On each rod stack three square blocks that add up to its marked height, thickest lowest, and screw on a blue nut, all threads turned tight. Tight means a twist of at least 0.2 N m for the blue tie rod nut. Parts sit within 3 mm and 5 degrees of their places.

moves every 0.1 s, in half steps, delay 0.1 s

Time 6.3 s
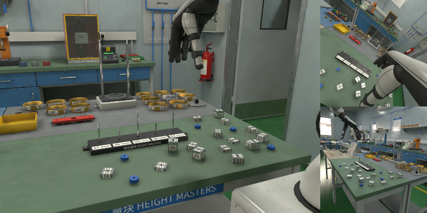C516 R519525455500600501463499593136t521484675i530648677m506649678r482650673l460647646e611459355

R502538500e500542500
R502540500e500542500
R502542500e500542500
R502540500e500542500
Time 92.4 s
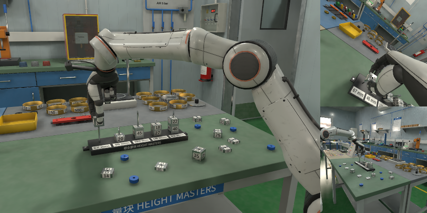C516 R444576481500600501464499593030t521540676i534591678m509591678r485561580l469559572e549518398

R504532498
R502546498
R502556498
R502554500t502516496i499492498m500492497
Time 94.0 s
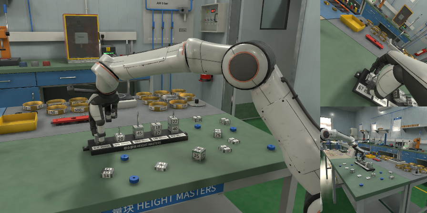C516 R444594481499600501464499593051t521530676i534602678m509602678r486557590l469556581e549518398

R526450504500504500500r500500502
R543432509500506500500
R557420512500508500500l501499501
R567420515498508500500
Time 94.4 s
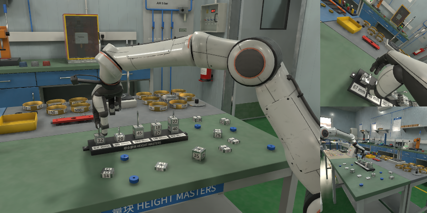C516 R449584483499600501466499594051t521530676i534602678m509602678r486557594l470556583e553515397

R575424517498508500500l500500501
R581430518500510500500
R589444518500512498500
R597456521498512498500
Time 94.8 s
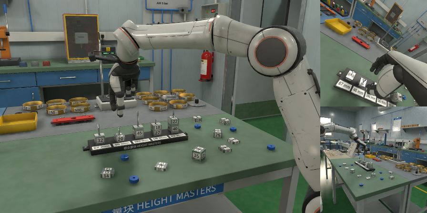C516 R467567486498600501473498596051t521530676i534602678m509602678r486557594l469556584e565508393

R601476523498514498500
R603490523500514498500
R603498523500514498500
R603496523500514498500
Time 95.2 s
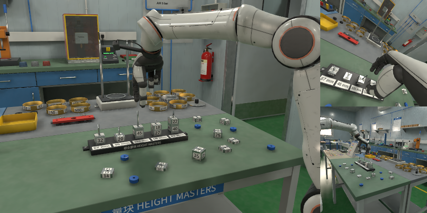C516 R488562491498600501483499599051t521530676i534602678m509602678r486557594l469556584e576504388

R603498523498514498500
R603498521498514498500
R605500523500514496500
R603498523500512496500
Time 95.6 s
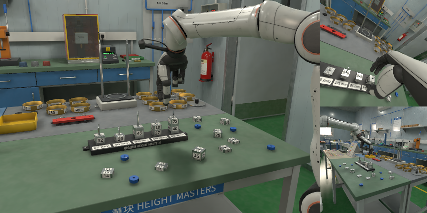C516 R508562496498600500492500600051t521530676i534602678m509602678r486557594l469556584e583503384

R603498523500512498500
R603502523500514498500
R601514521500514498500
R599528523500514498500
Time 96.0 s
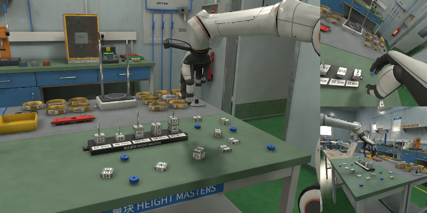C516 R530563501499600500502500600051t521530676i534602678m509602678r486557594l469556584e589502380

R593544521500512498500
R585560518500512498500
R573574515500510498500
R561582514502508498500
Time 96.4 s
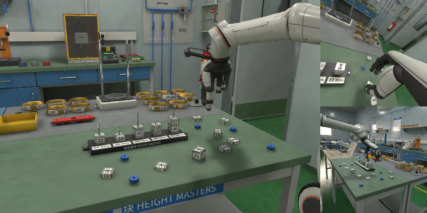C516 R550572505499600500511501599051t521530676i534602678m509602678r486557594l469556584e591501377

R543582509502506498500
R528574504502506498500
R514554501
R504534500
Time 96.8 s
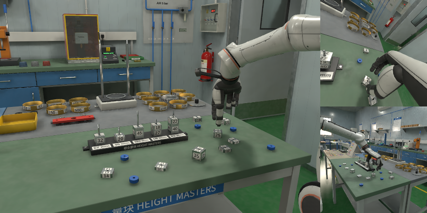C516 R560591508499600500516500599051t521530676i534602678m509602678r486557594l469556584e591501379

hold
R500504498
hold
hold
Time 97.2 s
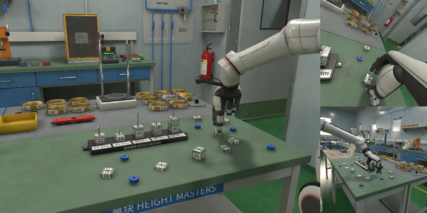C516 R561594508500600500517500599051t521530676i534602678m509602678r486557594l469556584e591501380

hold
hold
hold
R498500500
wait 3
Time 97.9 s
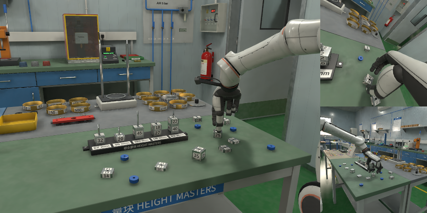C516 R560594508500600500516500599051t521530676i534602678m509602678r486557594l469556584e591501380

R500500498
R500506500
R500512500500498500500
R500518498
R500520498
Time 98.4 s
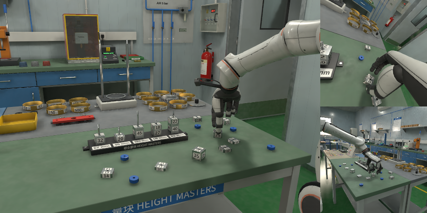C516 R560597508500600500516500599051t521530676i534602678m509602678r486557594l469556584e590502381

R500520500t500502500i500497500m500497500
R502514500t500508500i500491500m500491500
R502510498t500511500i500489500m500488500
Rt500510500i500494500m500494500
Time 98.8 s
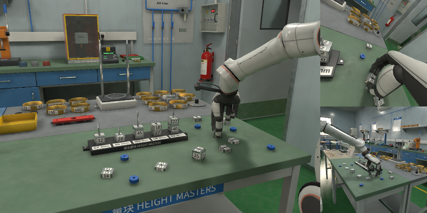C516 R560600508500600500516500599035t522537676i534594678m509594678r486557594l469556584e590502382

Rt500503500m500496499
Rt500505499i499495499m500496499
Rt502519495i498488497m500489496r500500496l501500497
Rt503532489i497482494m499483493l501501496
Rr500500496
